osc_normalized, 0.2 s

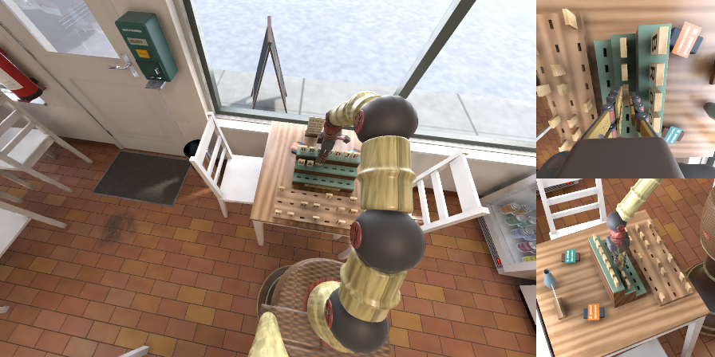R 698 40 915, -1 0 -100, 100 0 -1, 11. Base. Camera 47 204 1757, 50 9 -86, 18 -98 0

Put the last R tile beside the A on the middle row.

[-0.004, -0.002, -0.028, 0.000, 0.000, 0.000, 1.00, 0.000, 0.000, 0.000]
